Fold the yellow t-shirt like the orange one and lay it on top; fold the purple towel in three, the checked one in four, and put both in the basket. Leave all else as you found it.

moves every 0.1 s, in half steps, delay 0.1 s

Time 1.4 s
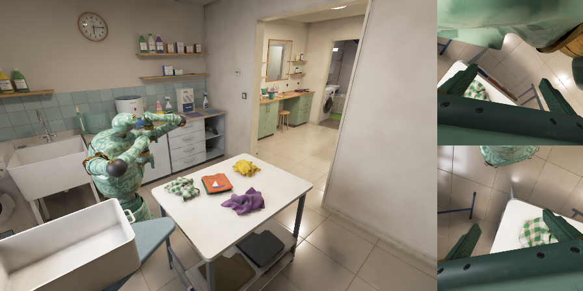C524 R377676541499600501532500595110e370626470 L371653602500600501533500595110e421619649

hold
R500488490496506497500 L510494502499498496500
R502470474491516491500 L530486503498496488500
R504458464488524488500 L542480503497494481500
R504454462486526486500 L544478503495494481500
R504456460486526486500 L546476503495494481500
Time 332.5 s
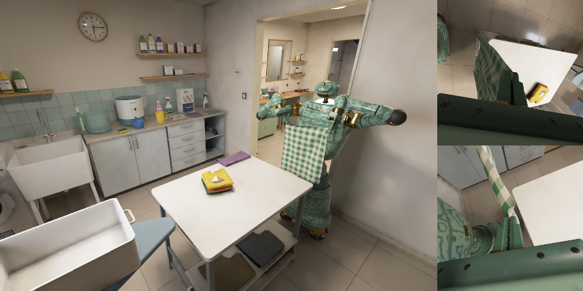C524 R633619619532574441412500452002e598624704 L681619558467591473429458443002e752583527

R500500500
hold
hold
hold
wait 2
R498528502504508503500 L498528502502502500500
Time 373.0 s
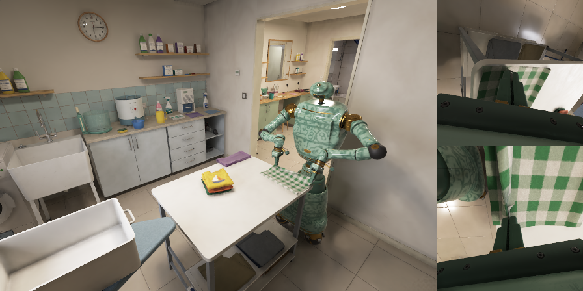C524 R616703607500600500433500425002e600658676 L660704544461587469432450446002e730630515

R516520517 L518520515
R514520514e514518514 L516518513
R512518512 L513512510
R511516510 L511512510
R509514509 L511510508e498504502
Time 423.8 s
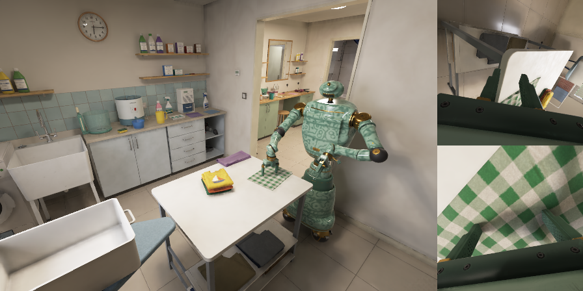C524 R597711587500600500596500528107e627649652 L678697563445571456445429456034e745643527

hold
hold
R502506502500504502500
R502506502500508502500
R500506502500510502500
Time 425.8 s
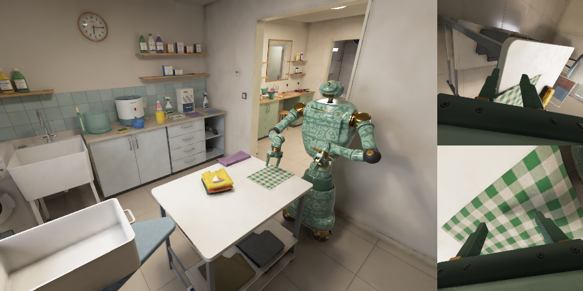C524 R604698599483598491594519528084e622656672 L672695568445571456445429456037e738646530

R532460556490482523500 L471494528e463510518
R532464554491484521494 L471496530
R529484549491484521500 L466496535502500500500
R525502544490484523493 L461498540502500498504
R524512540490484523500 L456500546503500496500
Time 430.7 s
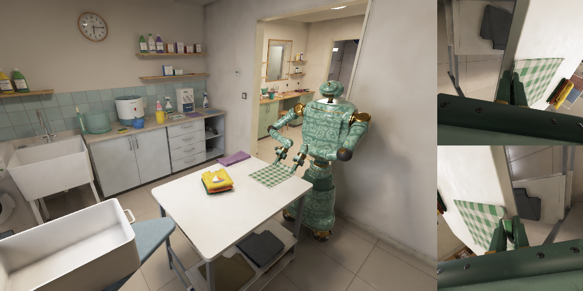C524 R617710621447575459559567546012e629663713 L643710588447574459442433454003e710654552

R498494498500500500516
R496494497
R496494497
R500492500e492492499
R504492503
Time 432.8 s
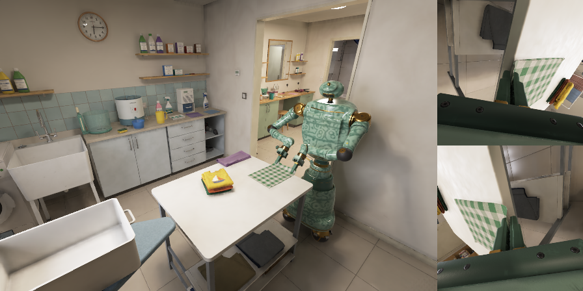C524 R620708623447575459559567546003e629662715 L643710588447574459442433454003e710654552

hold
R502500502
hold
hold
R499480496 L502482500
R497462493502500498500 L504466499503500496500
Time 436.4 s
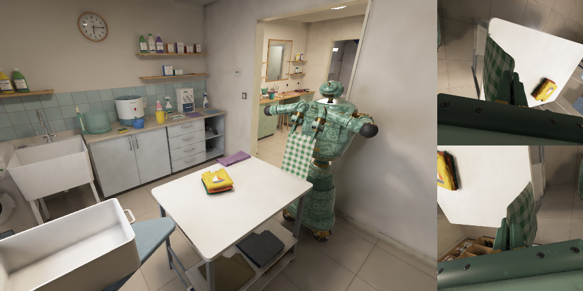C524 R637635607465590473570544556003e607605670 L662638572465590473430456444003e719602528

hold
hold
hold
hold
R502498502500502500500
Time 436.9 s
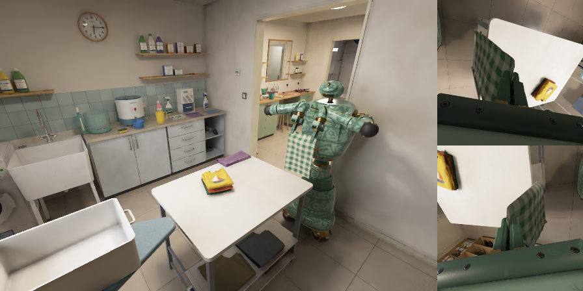C524 R638635606466590473570544556003e607604669 L663637573465590473430456444003e719601528

hold
hold
hold
R500500500
hold
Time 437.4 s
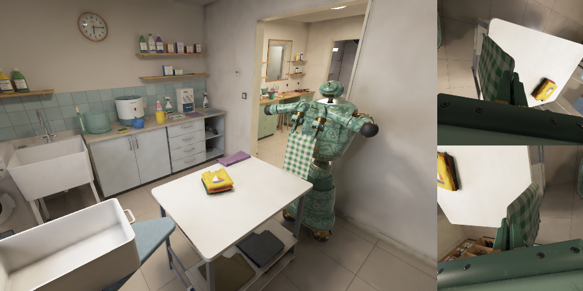C524 R638635607465590473571544555003e607604669 L663637573465590473430456444003e719601528

hold
hold
hold
hold
hold
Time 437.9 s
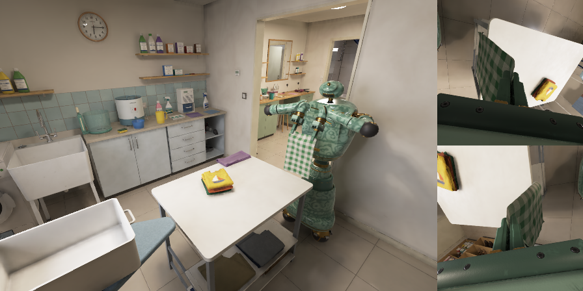C524 R638635607465590473571544555003e607604669 L663637573465590473430456444003e719601528

hold
hold
hold
hold
hold
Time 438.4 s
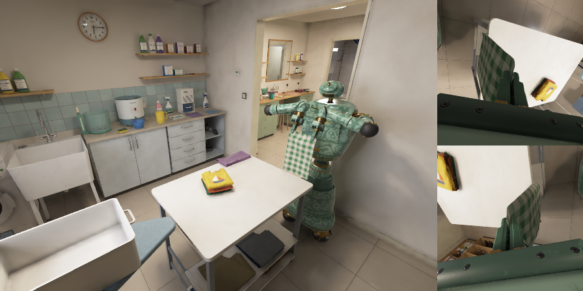C524 R638635607465590473571544555003e607604669 L663637573465590473430456444003e719601528

hold
hold
hold
R502512502 L502512502
R502526502 L502526502
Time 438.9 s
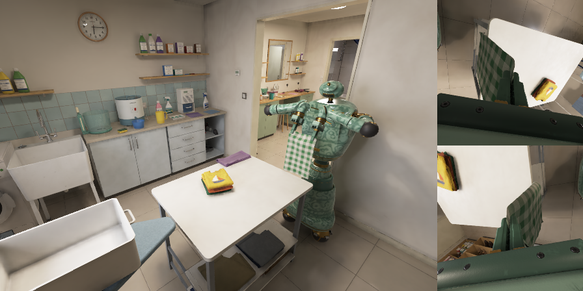C524 R638635607465590473571544555003e607604669 L663637573465590473430456444003e719601528

R502534502 L502534502
R500530500 L500532500
R493522495 L493520493
R484510487 L484510487
R478504482 L478504482
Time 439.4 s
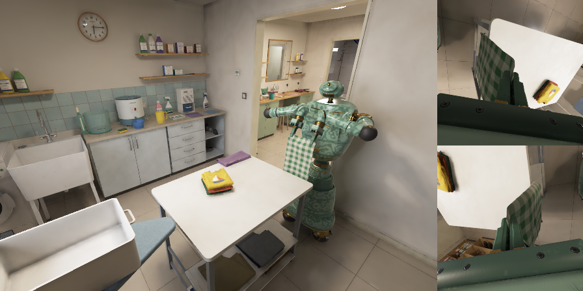C524 R637642606465590473571544556003e607610670 L662644572465590473430456444003e719607528

R477504480e500512500 L478506482e500526500
R476506482e500510502 L477504480
R478506482e500516500 L476506482
R475510480 L475510480
R471514477 L471516477
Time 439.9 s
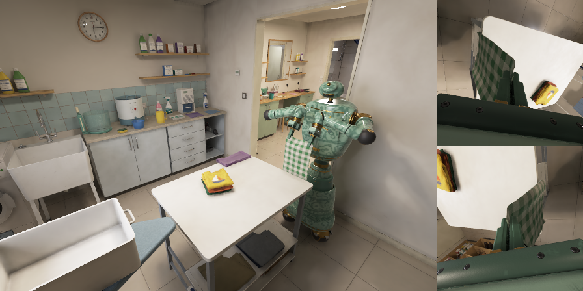C524 R631643601465590473571544555003e607614670 L656646567466590473429456444003e719612528

R469518477500500502500 L470518475500500502500
R469520477 L470518475
R471520477498498502500 L471518475498500502500
R471520475 L471520475
R473522478498500502500e513544494 L471522477497500504500e496538510
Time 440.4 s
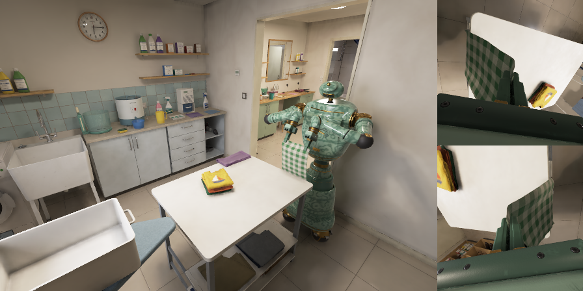C524 R623648595465590473570544556003e608623669 L648651561465590473430456444003e718620529

R475524480497500504500 L475526480
R476526482497500504500 L477528480497500504500
R476528482497500504500 L476528482497500504500
R477528480497500504500 L476526482497500504500
R478526482 L478524482
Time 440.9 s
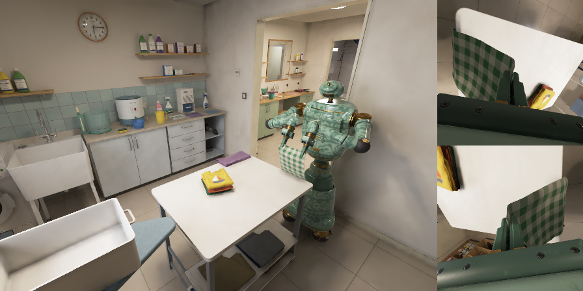C524 R616656589463588471569547555003e612633667 L641658555463588471431453445003e718628531

R487516490498500502500 L486516488
R496504497
hold
hold
hold
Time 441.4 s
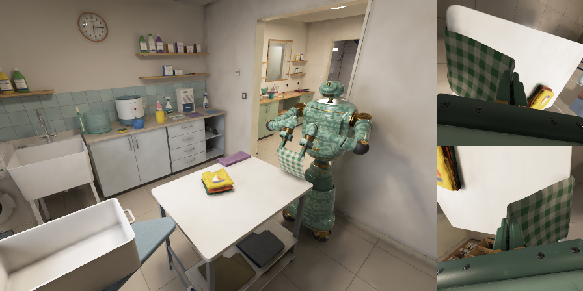C524 R613658587462587470569549554003e613637667 L638661553462588470431452446003e717631533

hold
hold
hold
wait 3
R489502490500500502500 L489502492497500504500
R477506480497500504500 L477504480495500505500
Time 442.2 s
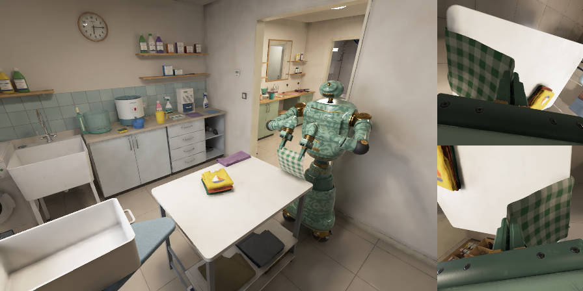C524 R613659587462587470569548554003e613637667 L638661553462588470431452446003e717631533

R470508475495500505500 L470506475495500505500
R468506475495500505500 L468504475495500505500
R469504477495500505500e510514489 L469504477495500505500
R471504477495500505500 L469506477495500505500
R473510478495500507500 L473510478495500507500
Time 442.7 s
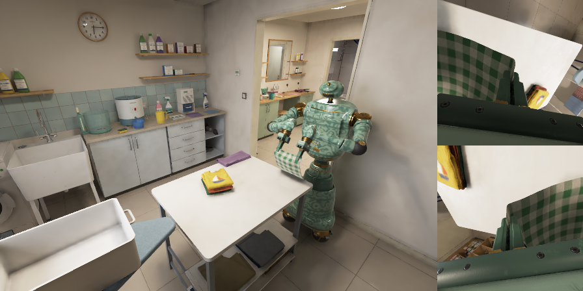C524 R606660581459585468567552553003e615640664 L631663547459585467433447448003e715633534

R475514480495500507500 L475514478495500507500
R476518482495500507500 L477516480495500507500
R476516482495500507500 L475516482495500507500
R476516482495498507500 L475516482495500507500
R476516482493498507500 L477516480495500507500
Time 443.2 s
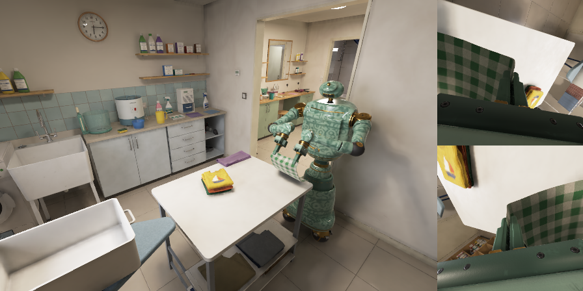C524 R599664576454581464564558550003e617642663 L623667542454581464436442450003e714636536

R480520485493500507500 L480518483495500507500
R484522487495500505500 L484520487495500505500
R486522488495500505500 L485522490495500505500
R485520490495500505500 L485522490495500505500
R485522490495500505500 L486522488495500505500
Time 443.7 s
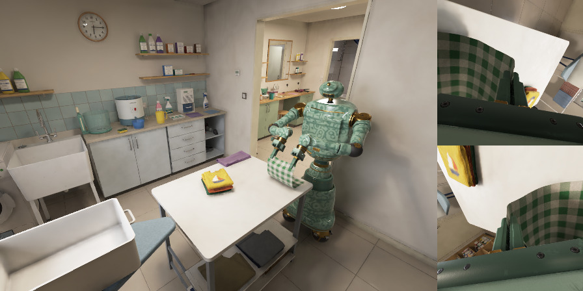C524 R593670571450577460561564548003e618644663 L618672537450577460440436452003e713639538

R487520490497500506500 L488520488497500506500
R493512493 L493512493497500504500
hold
hold
hold
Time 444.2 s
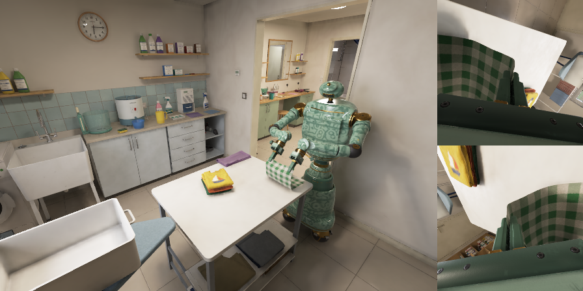C524 R591674569448575459558567546003e619645663 L615676535448574459442433454003e713641539

hold
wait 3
R504506503 L504506503
R505512505 L505512505502500500500
R507516507500500498500 L507516507502500498500
R507516507 L509516507
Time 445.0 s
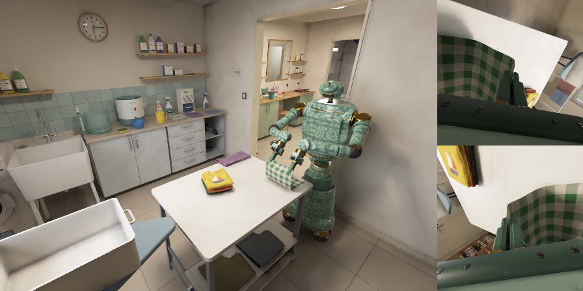C524 R591676570448575459559566546003e619646663 L616678535448575459442434453003e713641539

R513516510502500498500 L514516512500500498500
R520516515502500498500 L520516515502500498500
R525516520502500498500 L524516518503500496500
R525516520502500498500 L525516520
R525516520503500496500 L525516520502500498500
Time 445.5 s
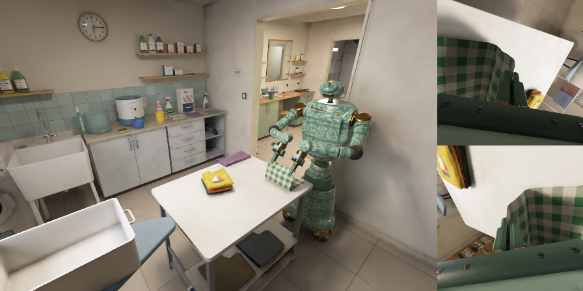C524 R595680573449576460560565547003e620649666 L620682538449577460440436452003e716644539

R525518520 L525516518502500498500
R525518520 L525518520
R525518520502500498500 L525516522500500498500
R523516520 L525516520500500498500
R525516520 L525518520
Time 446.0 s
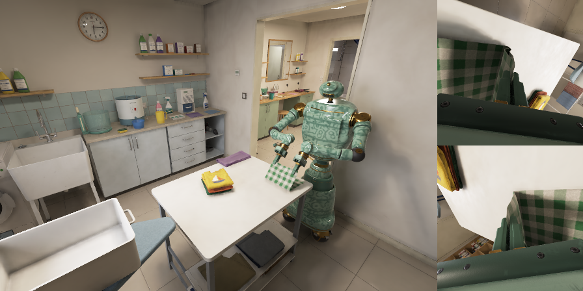C524 R602685578451578461561563548003e621653670 L627687544451578461439437452003e720647539

R525516520500500498500 L525518520500500498500
R524516518 L523516520502500498500
R514510512 L514508512
L505502505
R502500500 L502500500
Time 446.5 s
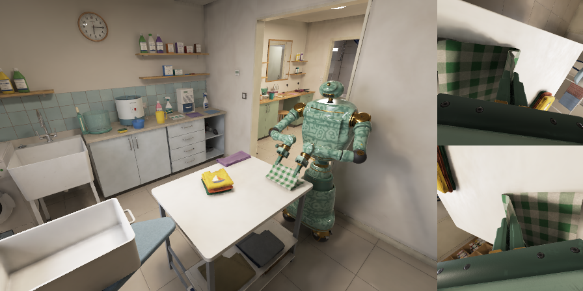C524 R607688582452579462562562549003e622656673 L632691548451579462438438451003e723651539

hold
hold
hold
hold
R509502507 L507502507
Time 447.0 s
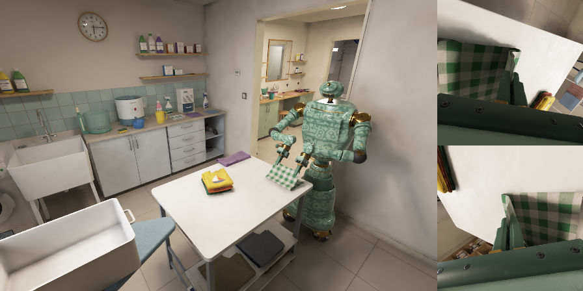C524 R607689582452579462562562549003e622656673 L632691548452579462438439451003e723651539

R518506515500500502500 L516506513498500502500
R522508518 L520508515
R520510515498500502500 L518508515498500502500
R516512513497500504500 L514512512498500502500
R512516512 L513516510497500504500
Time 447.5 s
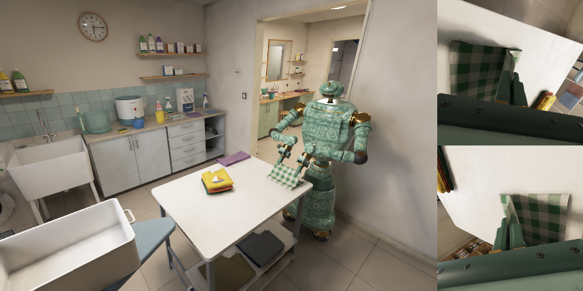C524 R611691586451578461561563548003e623658676 L636693551451578461439437452003e726653539

R513516510498500502500 L513516508
R513518510498500502500 L511516508497500504500
R513516510497500504500 L511516510
R511514508 L511514510
R507508505 L507508505500500502500
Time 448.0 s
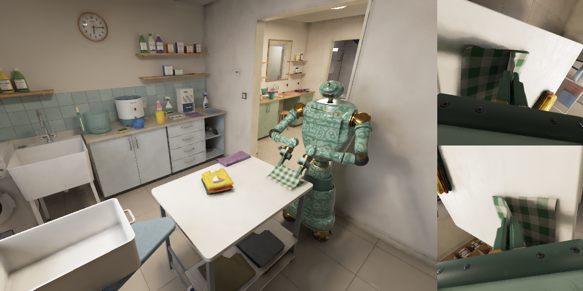C524 R615695588449576460560565547003e625661679 L639697554449576460440435453003e729656540

hold
hold
hold
R503508505500500502500 L504506503498500502500
R507516507497500504500 L507514505
R511520508 L509518507498500502500
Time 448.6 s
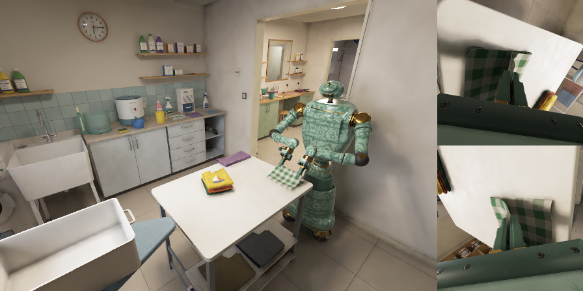C524 R615697589448576460559566547003e625662680 L639699554448575460441434453003e730657540

R511520508497500504500 L509516507497500504500
R509520507 L509518507
R509520507497500504500 L509518507497500504500
R509520507 L509516507
R509522507497500504500 L507516505497500504500
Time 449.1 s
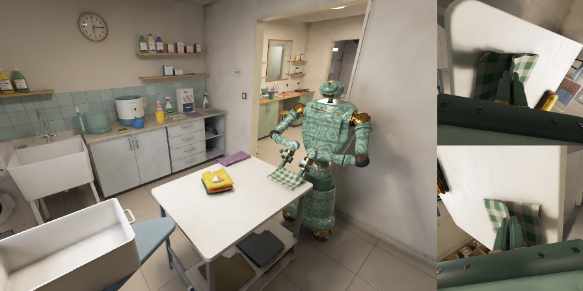C524 R618702591446573458558568545003e627665683 L641703556446573458442432455003e732659542

R509522507495500503500 L505516505497500504500
R509522507495498503500e503502509 L505516505497500504500
R505516505e499500504 L503514505
R504512503500500502500 L504512503498500502500
R502510502 L502510500
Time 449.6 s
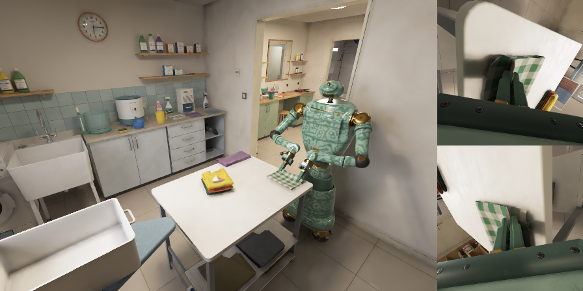C524 R620708592445571456556571544003e628666685 L643708557445571457444430456003e733661543

R502508500 L502506500
R502506502 L502504500
hold
hold
R507506505 L505502505
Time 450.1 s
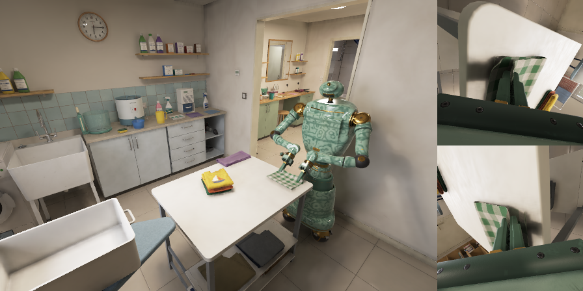C524 R620709592444570456555571543003e629667685 L643709557444570456445429456003e734662543

R513504510 L513502510
R516504513 L516502513
R514504512 L517502511
R514504512 L515504510
R514504512 L514504512
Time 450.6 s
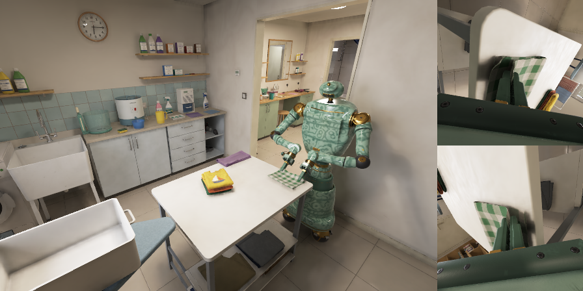C524 R623709595444570456555571543003e630668686 L646709559444570456445429457003e736663544

R516504513 L516502515e504500501
R514504512 L516502513
R514504512 L514504512
R516504513 L516504513
R516504513 L516504513
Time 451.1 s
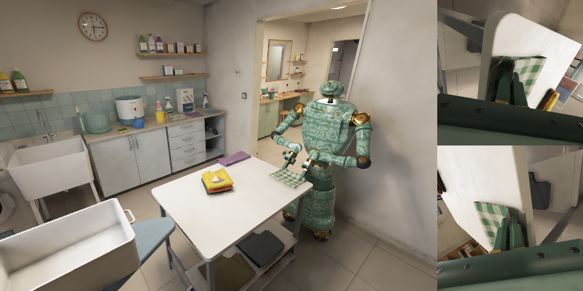C524 R626709597444570456555571543003e631669689 L649709562444570456445429457003e737664544

R514504512 L517504511
R509504507 L511502508
hold
hold
hold
R500500500500500498510 L498498500500500498510
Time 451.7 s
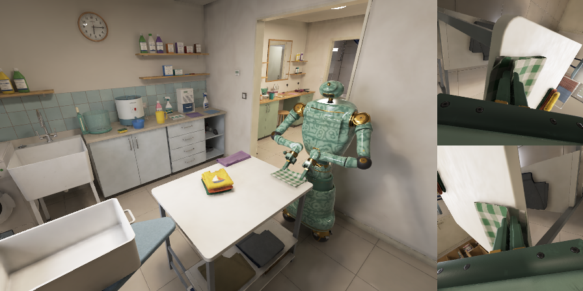C524 R628709599444570456555571543003e632670690 L652709564444570456445429457003e739665544

R498494498500500498515 L496492497500500498515
R498494498502500498500 L495486495
R496492497502500500503 L497490495502500500503
R502490502 L504490503
R511492508500500500503e497498504 L515492510500498500503
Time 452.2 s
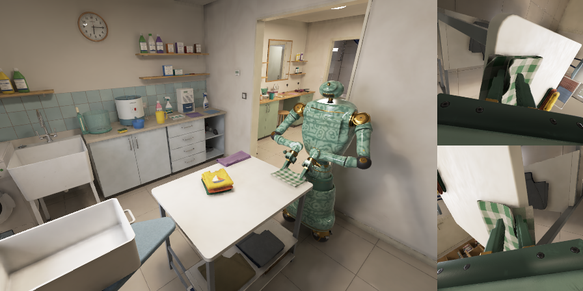C524 R628707599444571456556571544020e632670690 L651707564445571456444429457020e738664544

R516496513 L520494515
R516496513500500500503 L518496515500500500503
R516498513 L518498515
R516496513500500500506 L520496515500500500506
R516496513 L520496515
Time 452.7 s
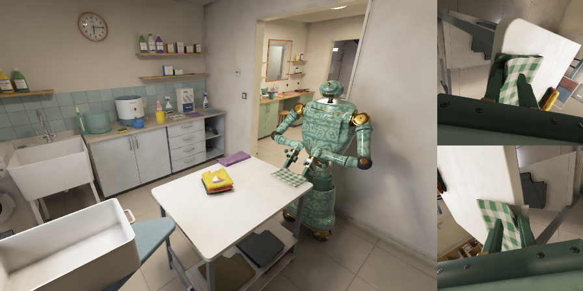C524 R631706601444571456556571544026e633670691 L655706567445571456444429456026e741666545

R514498512502500498506 L518498515500500498506
R513498510 L518498515502500498500
R513498510503500496506 L518498515503500496506e504502501
R515498510 L520498515
R513498510502500498500 L516498513502500498500
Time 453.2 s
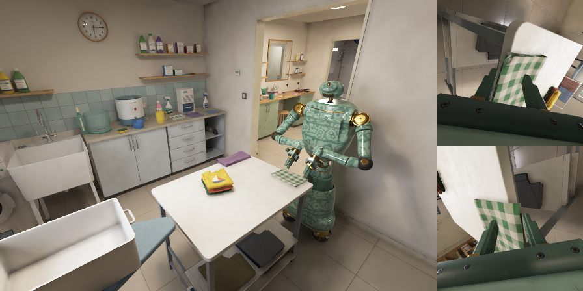C524 R635705604446572457556569545044e635672693 L660705571446572457443431455044e743668546

L511500510502500498500
R502498502
hold
L500498500
R502500498500500498506 L500500500500500500506
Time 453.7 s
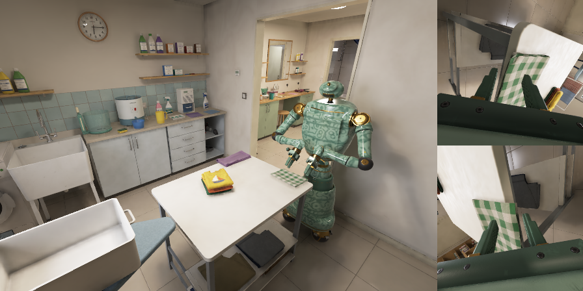C524 R637705606446573458557568545044e635672693 L663705573446573458442432455044e744668547

R503508492 L493508503
R502516484500500498505 L485516508500500498508
R503520480 L480520509
R501522480502500498514 L481522505502500498514
R491530480 L478530497
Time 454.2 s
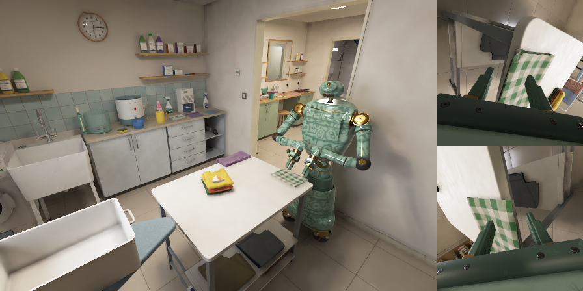C524 R637708602447574458558567546068e636673691 L660708574447574458442433454069e742669548

R479536478 L476536486
R476526482e486488488 L476526482
R480510485 L480510485
R484500487 L482500485
R482498487 L482500487
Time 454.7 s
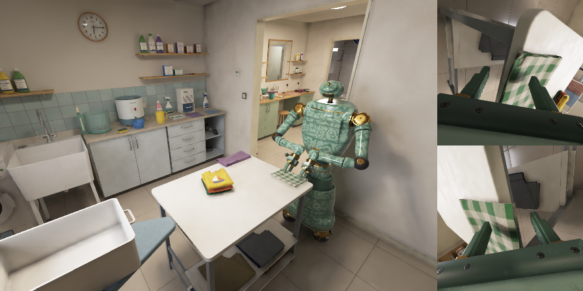C524 R632714597447574459558567546070e634671687 L654714570448574459442433454071e738668548

R482500485 L482500487
R484500487500500500488 L485498490500500500488
R496496497 L497494495
R509490507498500500481 L509492506500500500477
R516490513 L516490513e507500497
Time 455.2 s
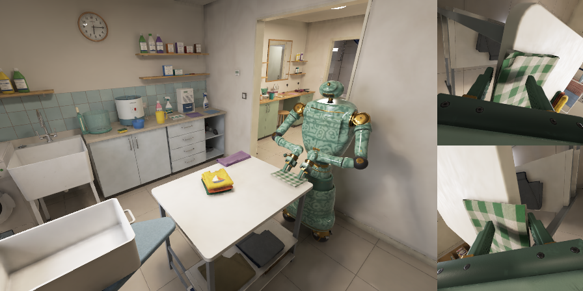C524 R629714595448575459558567546047e633670685 L651714568448575459441434453048e736667548

R516488513500500500490 L516486513500500500491
R511492508 L511490508
R505492505500500500492 L505492505500500500491
R506492503 L504492503
R504490503500500500493 L504492503500500500493
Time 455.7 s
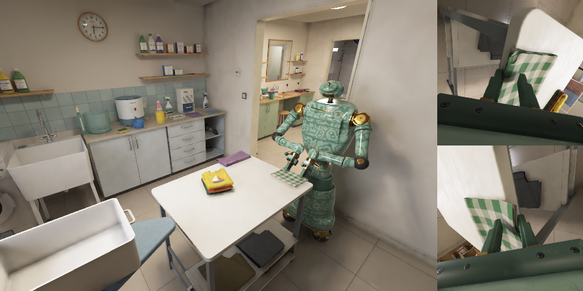C524 R632712597448574458558567546028e634671687 L653712570448575459442433454028e737667547

R502492502 L504492503
R500492500500500500494 L502492502500500500494
R500492500 L500492500
R502492500 L500492500
hold
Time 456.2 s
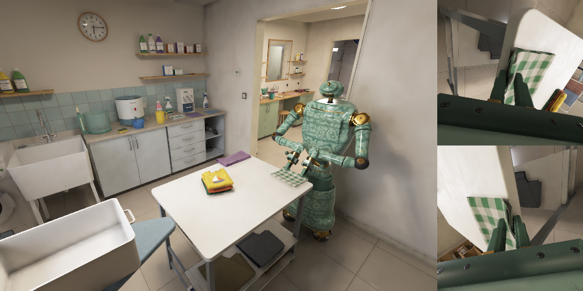C524 R632710598448574458558567546015e634671687 L654710570448575459442433454015e738667547

R500498500
R500498500500500500493 L500500500500500500493
hold
L502498500
R502500502500500500495 L502498500500500500495
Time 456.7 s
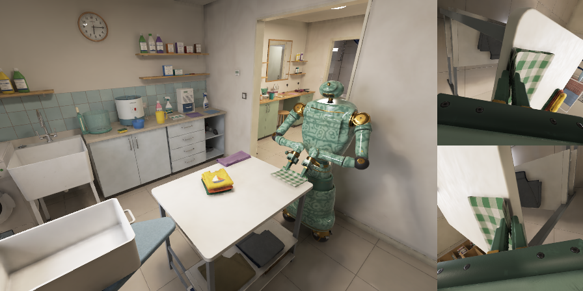C524 R632709598448574458558567546007e634671687 L654709570448575459441433454007e738667547

hold
R502502502 L502502502
L502502502500500500500
hold
hold
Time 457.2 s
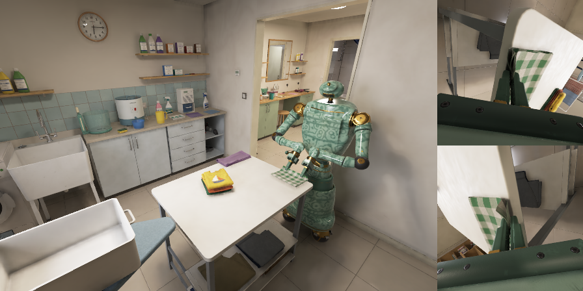C524 R633709598448574458558567546004e634671687 L654709570447574459442433454005e738667547

R498488498 L498490498502500498500
R495476495502500498500 L497476495503500496500
R493466495502500498500e490492486 L495468495
R493466495502500498500 L493466495502500498500
R493466495502500498500 L493466495
